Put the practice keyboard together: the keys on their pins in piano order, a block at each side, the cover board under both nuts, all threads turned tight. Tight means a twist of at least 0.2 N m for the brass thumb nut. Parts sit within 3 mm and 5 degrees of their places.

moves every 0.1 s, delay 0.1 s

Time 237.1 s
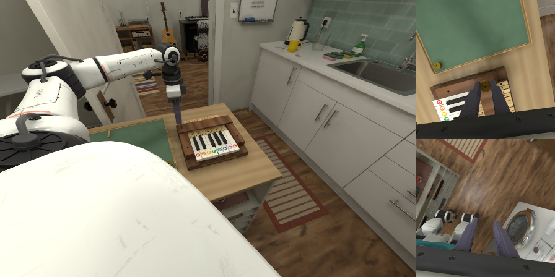C544 R591570215500600500566501425040e604535148 L468605387500600500480500598024e412538337 E548544

L501506500e500501501
L501502500500500500500e501501501
Le501500501
L500500500
hold
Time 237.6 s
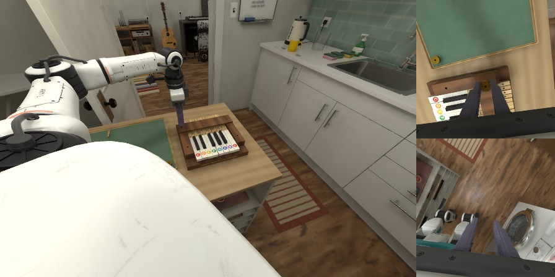C544 R591570215500600500566501425040e605534148 L469608387500600500476500597024e413538337 E548544

L499501500
L499503500
L500504500
L500505500
L500505500
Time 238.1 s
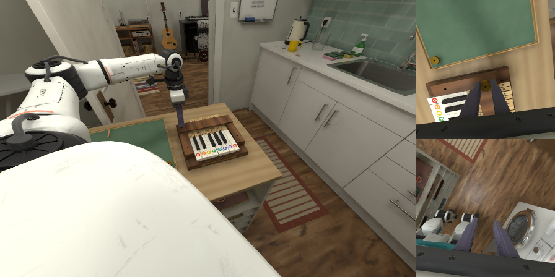C544 R591570215500600500566501425040e605535148 L469609387500600500476500597024e413538337 E548544

L500505500
L500505500
L500505500
L500504500
L500504500
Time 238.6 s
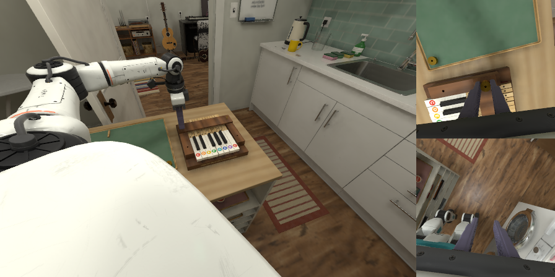C544 R591570215500600500566501425040e605535148 L469612387500600500476500597024e413539337 E548544

L500503500
hold
hold
L500501500500508500500
L500501500500519500500
L500501500500533500500
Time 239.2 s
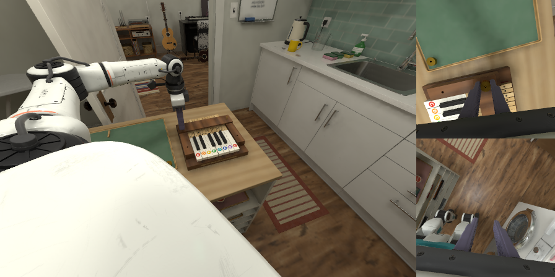C544 R591570215500600500566501425040e605535148 L469613387500600500481500598024e413539337 E548544

L500501500500544500500
L500501500500549500500
L500501500500551500500
L500501500500551500500
L500501500500550500500
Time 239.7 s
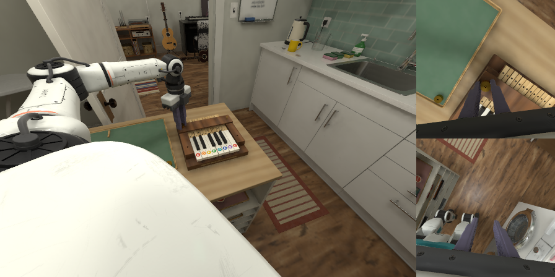C544 R591570215500600500566501425040e605535148 L469613387500600500565500576024e413539337 E548544

L500501500500550500500
L500501500500551500500
L500500500500551500500
L500500500500551500500
L500500500500551500500
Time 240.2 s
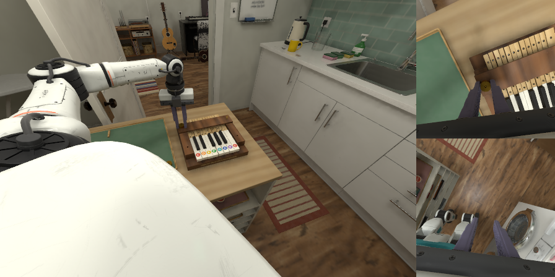C544 R591570215500600500566501425040e605535148 L469613387500600500599500489024e413539337 E548544

L500500501500551500500
L500500500500550500500e500497501
L500500500500550500500
L500500500500551500500
L500500500500551500500
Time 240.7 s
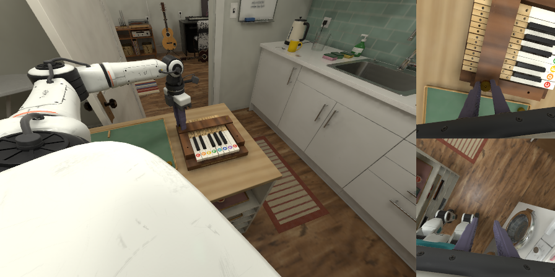C544 R591571215500600500566501425040e604535148 L469614387500600500555500417024e413539337 E548544

L500500500500550500500
L500500500500550500500
L500500500500551500500
L500500500500551500500
L500500500500550500500
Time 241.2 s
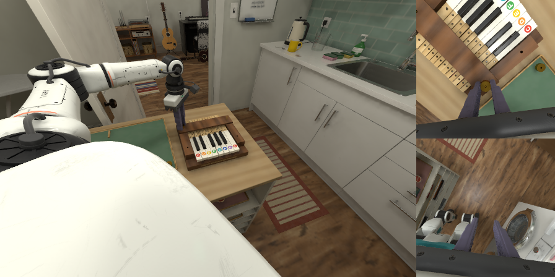C544 R591571215500600500566501425040e604535148 L469614387500600500463500407024e413540337 E548544

L500500500500550500500
L500500500500551500500
L500500500500551500500
L500500500500551500500
L500500500500551500500
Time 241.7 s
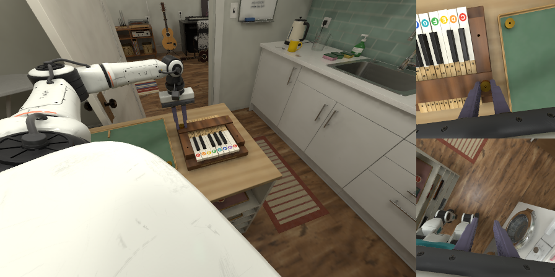C544 R591571215500600500566501425040e604535148 L469614387500600500402500478024e413540337 E548544

L500500500500550500500
L500500500500547500500
L500500500500529500500
L500500500500510500500
hold
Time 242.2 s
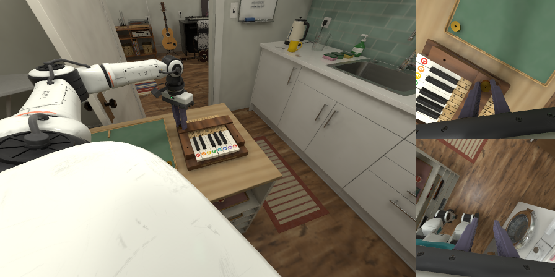C544 R591571215500600500566501425040e604535148 L469614387500600500419500558024e413540337 E548544

hold
L500500500500499500510
L500500500500497500508
L500500500500493500500
L500500500500487500500
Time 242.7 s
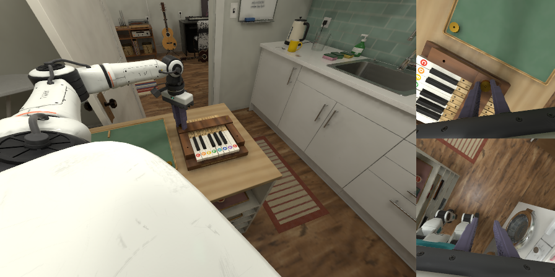C544 R591571215500600500566501425040e604535148 L469614387500600500417500556034e413540337 E548544

L500500500500476500500
L500500500500465500500
L500500500500456500500
L500500500500451500500
L500500500500449500500
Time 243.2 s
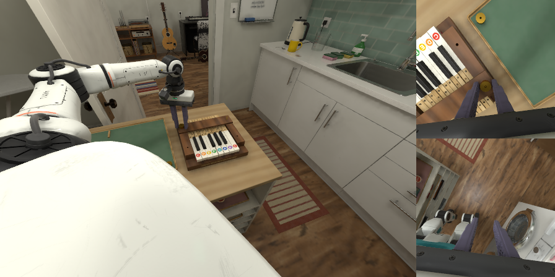C544 R591571215500600500566501425040e604535148 L469614387500600500400500497032e413540337 E548544

L500500500500448500500
L500500500500448500500
L500500500500448500500
L500500500500448500500
L500500500500449500500
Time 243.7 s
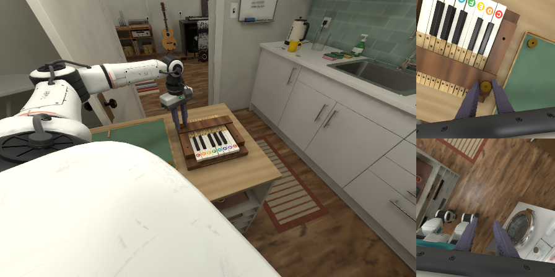C544 R591571215500600500566501425040e604535148 L469614387500600500448500415032e413541337 E548544

L500500500500449500500
L500500500500448500500
L500500500500448500500
L500500500500448500500
L500500500500448500500
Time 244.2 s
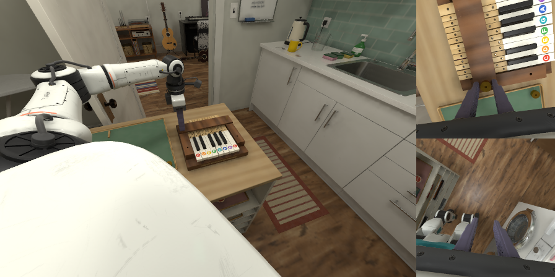C544 R591571215500600500566501425040e604535148 L469614387500600500533500406032e413541337 E548544

L500500500501448500500
L500500500501448500500
L500500500500448500500
L500500500500449500500
L500500500500449500500
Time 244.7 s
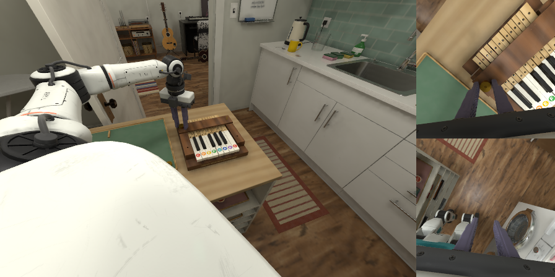C544 R591571215500600500566501425040e604535148 L469614387500600500597500477032e413541337 E548544

L499500500500448500500
L499500500500448500500e499497501
L500500500500448500500
L501499500500448500500
L500500500500448500500
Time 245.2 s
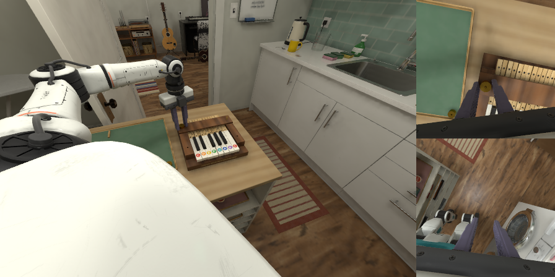C544 R591571215500600500566501425040e604535148 L469614387500600500572500569032e413540337 E548544

L500500500500448500500
L500500500500449500500
L500500500500452500500
L500500500500470500500
L500500500500490500500
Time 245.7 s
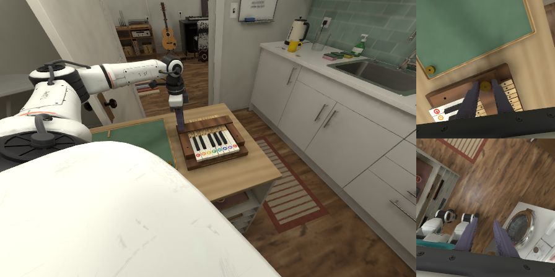C544 R591571215500600500566501425040e604535148 L469614387500600500484500599032e413541337 E548544

hold
hold
L500500500500502500468
L500500500500505500500
L500500500500515500500
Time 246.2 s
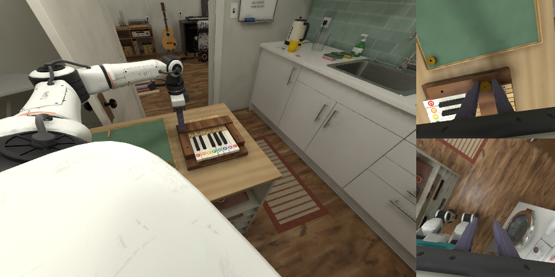C544 R591571215500600500566501425040e604535148 L469614387500600500477500597032e413541337 E548544

L500500500500526500500
L500500500500538500500
L500501500500548500500
L500501500500553500500
L500501500500554500500
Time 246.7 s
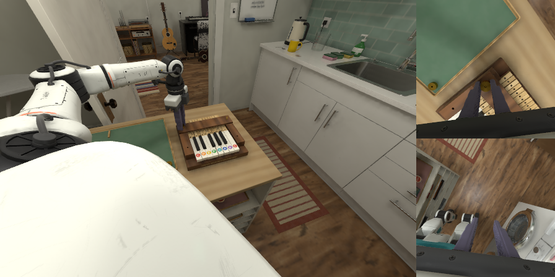C544 R591571215500600500566501425040e604535148 L469614387500600500533500594024e413541337 E548544

L500501500500553500500
L500501500500553500500
L500501500500554500500
L500501500500554500500
L500501500500554500500
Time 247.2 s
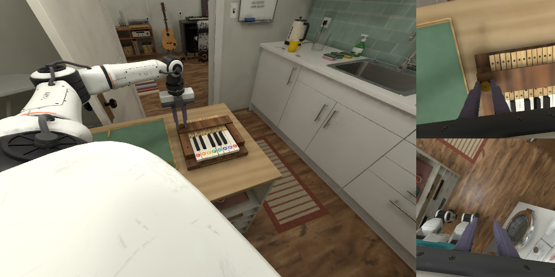C544 R591571215500600500566501425040e604535148 L469614387500600500600500510024e413541337 E548544

L500501500500554500500
L500501500500553500500e499496501
L500501500500553500500
L500501500500554500500
L500501500500554500500
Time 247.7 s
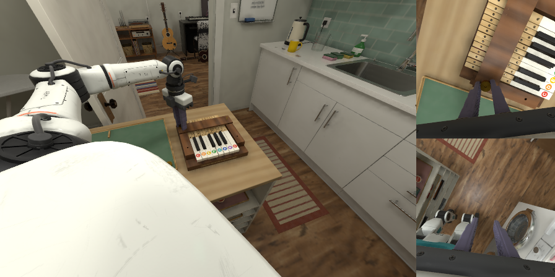C544 R591571215500600500566501425040e604535148 L469614387500600500568500427024e413540337 E548544

L500501500500554500500
L500501500500554500500
L500501500500553500500
L500501500500553500500
L500501500500554500500
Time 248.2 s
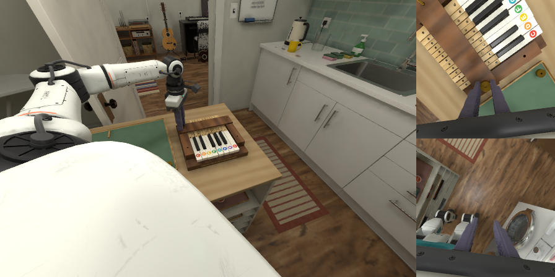C544 R591571215500600500566501425040e604535148 L469614387500600500472500404024e413541337 E548544

L500501500500554500500
L500501500500553500500
L500501500500553500500
L500501500500554500500
L500501500500554500500
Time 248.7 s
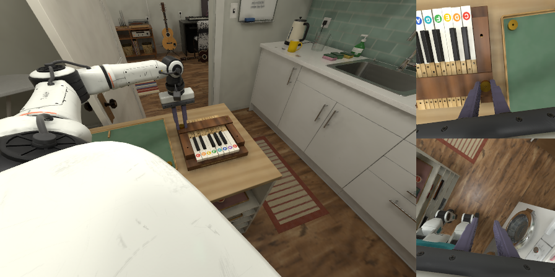C544 R591571215500600500566501425040e604535148 L469614387500600500401500484024e413541337 E548544

L500501500500554500500
L500501500500550500500
L500501500500531500500
hold
hold
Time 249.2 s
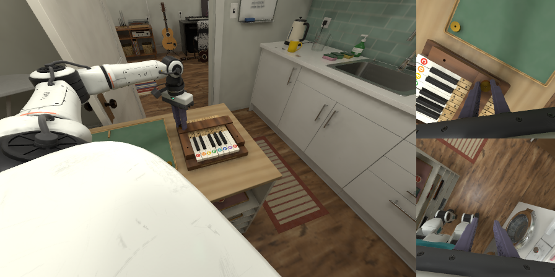C544 R591571215500600500566501425040e604535148 L469614387500600500419500559024e413541337 E548544

hold
L500501500500499500510
L500501500500497500508
L500501500500492500500
L500501500500487500500
L500500501500476500500
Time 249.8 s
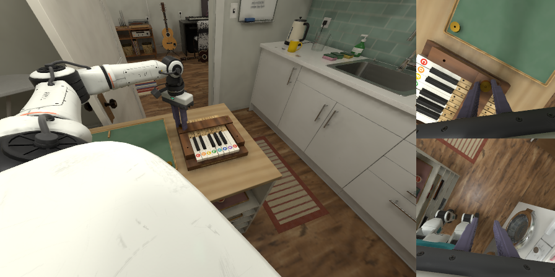C544 R591571215500600500566501425040e604535148 L469614387500600500415500552034e413541337 E548544

L500499501500465500500
L500500500500456500500
L500500500500451500500
L500500500500449500500
L500500500500448500500
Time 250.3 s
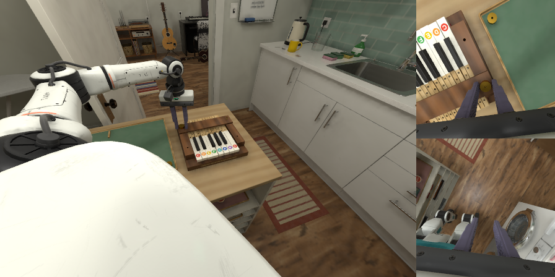C544 R591571215500600500566501425040e604535148 L469614387500600500401500488032e413541337 E548544

L500500500500448500500
L500500500500448500500
L500500500500448500500e499497501
L500500500500448500500
L500499500500448500500
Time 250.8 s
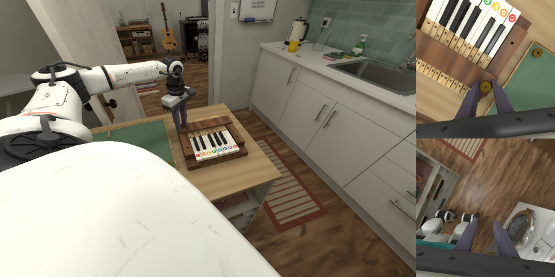C544 R591571215500600500566501425040e604535148 L469614387500600500456500410032e413541337 E548544

L500500500500448500500
L500500500500448500500
L500501500500448500500
L500500500500449500500
L500500500501449500500
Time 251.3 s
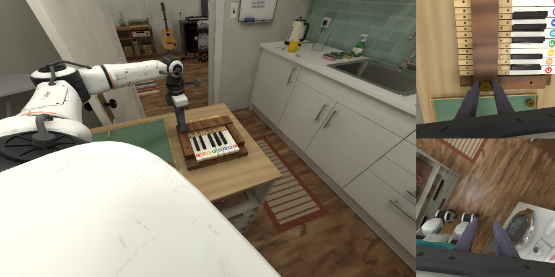C544 R591571215500600500566501425040e604535148 L469614387500600499560500420032e413541337 E548544

L500500500501448500500
L500500500500448500500
L500500500500448500500
L500500500500448500500
L500500500500448500500
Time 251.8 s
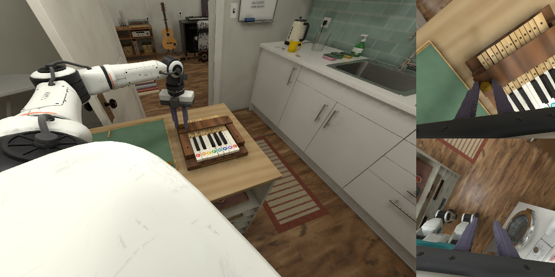C544 R591571215500600500566501425040e604535148 L469614387500600500600500506032e413541337 E548544

L500500500500448500500
L500500500500449500500
L500500500500449500500
L500500500500448500500
L500500500500448500500
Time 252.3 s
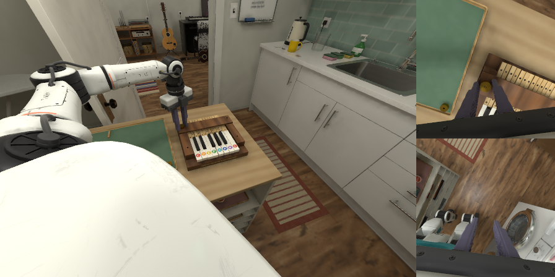C544 R591571215500600500566501425040e604535148 L469614387500600500550500587032e413541337 E548544

L500500500500448500500e500497501
L500500500500452500500
L500500500500470500500
hold
hold
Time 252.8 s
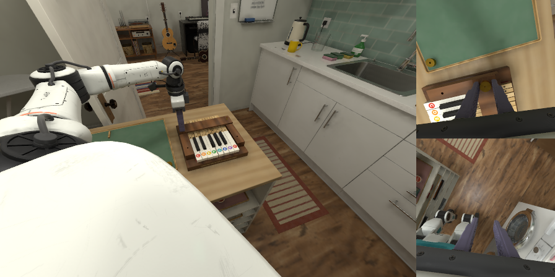C544 R591571215500600500566501425040e604535148 L469615387500600500477500597032e413541337 E548544

L500500500500500500500
hold
L500500500500500500468
L500500500500502500500
L500500500500505500500
L500500500500515500500
L500500500500526500500
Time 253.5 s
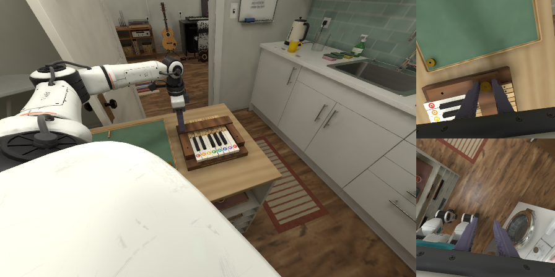C544 R591571215500600500566501425040e604535148 L469615387500600500482500598028e413541337 E548544

L500500500500538500500
L500500500500548500500
L500500500500553500500
L500500500500554500500
L500500500500553500500
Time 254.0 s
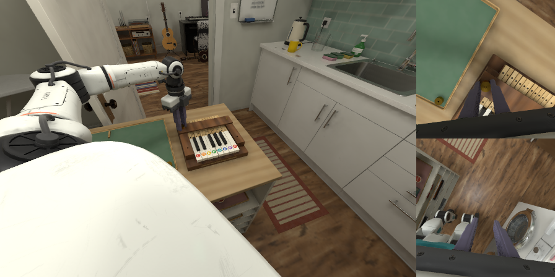C544 R591571215500600500566501425040e604535148 L469615387500600500561500579024e413541337 E548544

L500500500500553500500
L500500500500554500500
L500500500500554500500
L500500500500553500500
L500500500500553500500
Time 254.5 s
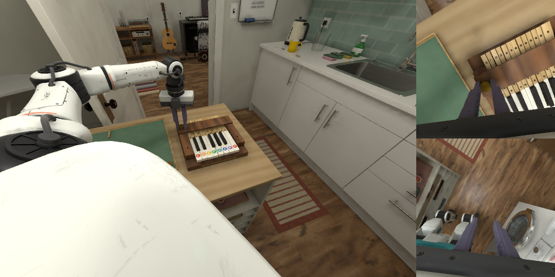C544 R591571215500600500566501425040e604535148 L469615387500600500599500489024e413541337 E548544

L500500500500554500500
L500500500500554500500
L500500500500554500500
L500500500500554500500
L500500500500553500500
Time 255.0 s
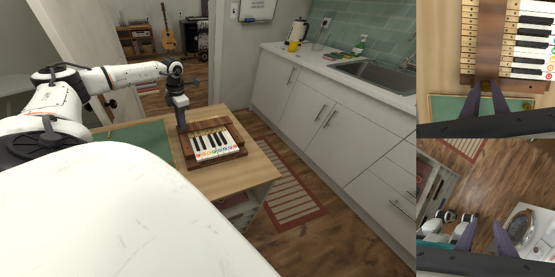C544 R591571215500600500566501425040e604535148 L469615387500600500542500409024e413542337 E548544

L500500500500553500500
L500500500500554500500
L500500500500554500500
L500500500500553500500
L500500500500553500500e499497501
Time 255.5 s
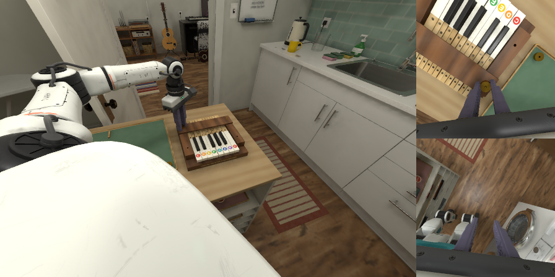C544 R591571215500600500566501425040e604535148 L469615387500600500445500417024e413542337 E548544

L500500500500554500500
L500500500500554500500
L500500500500554500500
L500500500500553500500
L500500500500553500500
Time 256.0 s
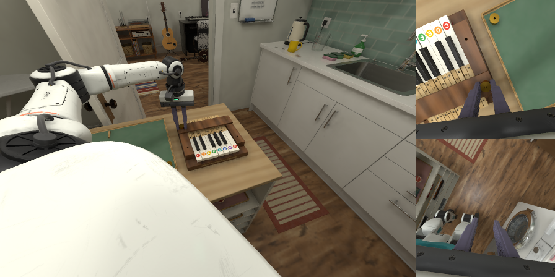C544 R591571215500600500566501425040e604535148 L469615387500600500400500504024e413541337 E548544

L500500500500550500500
L500500500500531500500
L500500500500511500500
hold
hold
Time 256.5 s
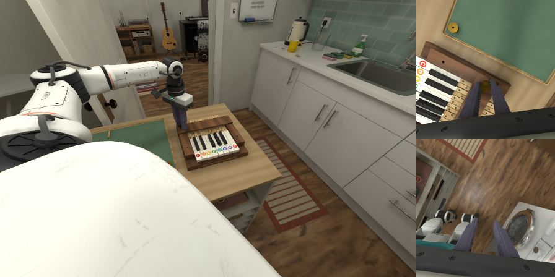C544 R591571215500600500566501425040e604535148 L469615387500600500419500559024e413541337 E548544

L500500500500498500510
L500500500500497500508
L500500500500493500500
L500500500500487500500
L500500500500476500500
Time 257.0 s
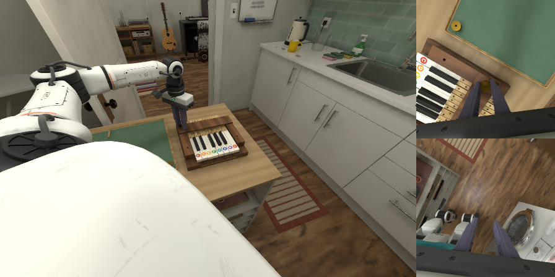C544 R591571215500600500566501425040e604535148 L469615387500600500415500552030e413541337 E548544

L500500500500465500500
L500500500500456500500
L500500500500451500500
L500500500500449500500
L500500500500448500500
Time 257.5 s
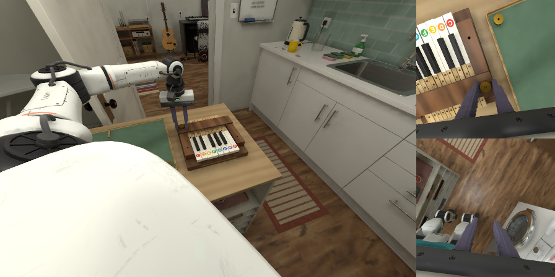C544 R591571215500600500566501425040e604535148 L469615387500600500402500478032e413541337 E548544

L500500500500448500500
L500500500500448500500
L500500500500448500500
L500500500500448500500
L500500500500448500500
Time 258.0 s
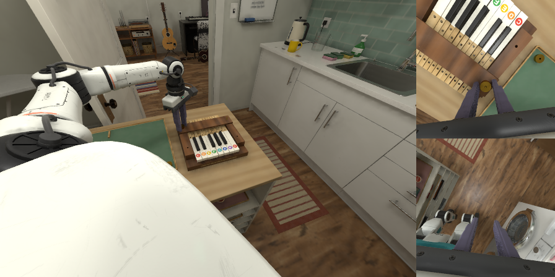C544 R591571215500600500566501425040e604535148 L469615387500600500475500403032e413542337 E548544

L500500500500449500500e499496500
L500500500500449500500
L500500501501448500500
L500500500501448500500
L500499500500448500500
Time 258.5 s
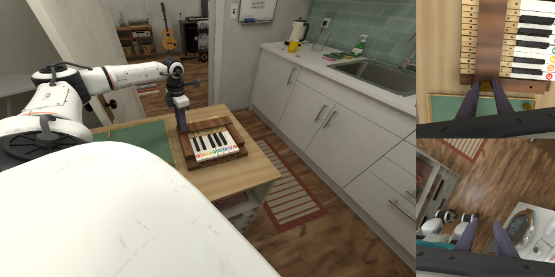C544 R591572215500600500566501425040e604535147 L469615387500600500560500420032e413541337 E548544

L500500500500448500500
L500500500500448500500
L500500500500448500500
L500500500500448500500
L500500500500449500500
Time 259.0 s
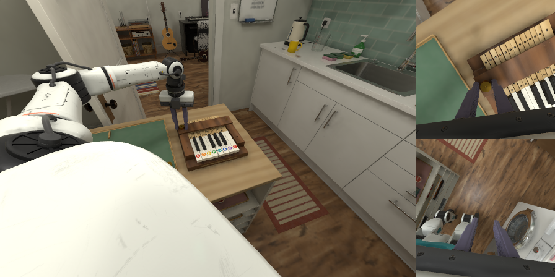C544 R591572215500600500566501425040e604535147 L469615387500600500600500507032e413542337 E548544

L500500500500449500500
L500500500500448500500
L500500500500448500500
L500500500500448500500
L500500500500448500500
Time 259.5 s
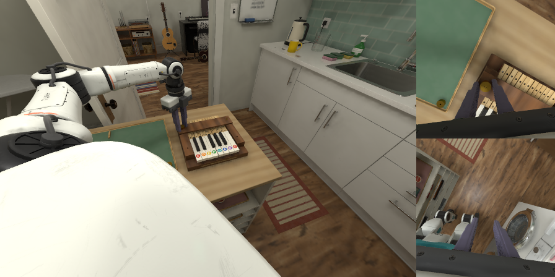C544 R591572215500600500566501425040e604535147 L469615387500600500549500587032e413542337 E548544

L500499500500448500500
L500499500500452500500
L500500500500471500500
L500501500500490500500
hold
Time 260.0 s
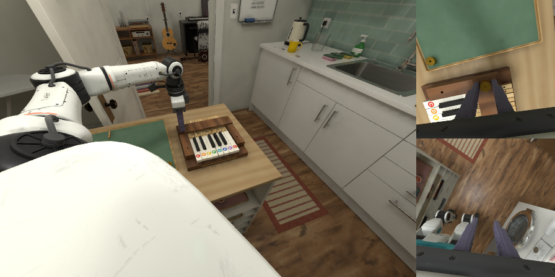C544 R591572215500600500566501425040e604535147 L469615387500600500476500597032e413542337 E548544

hold
L500500500500502500468
L500500500500505500500
L500500500500515500500
L500500500500526500500
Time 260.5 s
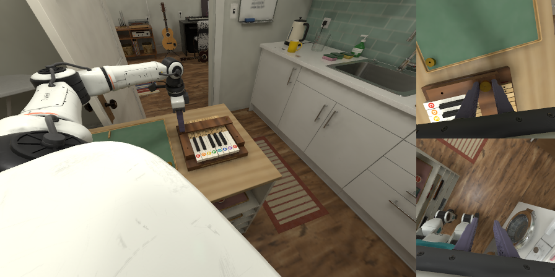C544 R591572215500600500566501425040e604535147 L469615387500600500486500599032e413542337 E548544

L500500500500538501500
L500500500500548501500
L500500500500553500500
L500500500500554500500
L500500500500554500500
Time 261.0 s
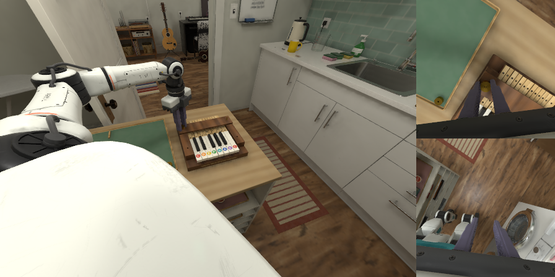C544 R591572215500600500566501425040e604535147 L469615387500600500560500580024e413542337 E548544

L500500500500554500500
L500500500500553500500
L500500500500553500500
L500500500500554500500
L500500500500554500500
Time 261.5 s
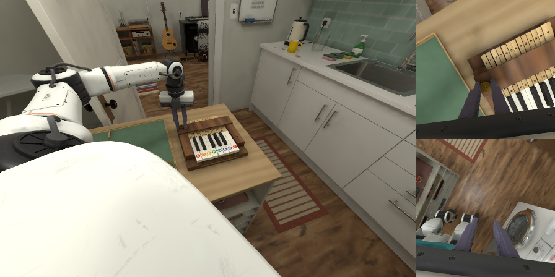C544 R591572215500600500566501425040e604535147 L469615387500600500599500490024e413542337 E548544

L500500500500554500500
L500500500500554500500
L500500500500553500500
L500500500500553500500
L500500500500554500500
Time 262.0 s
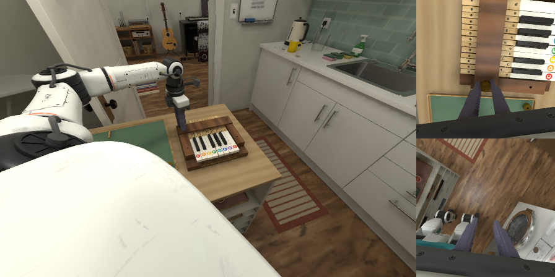C544 R591572215500600500566501425040e604535147 L469615387500600500543500410024e413542337 E548544

L500500500500554500500
L500500500500553500500
L500500500500553500500
L500500500500554500500
L500500500500554500500
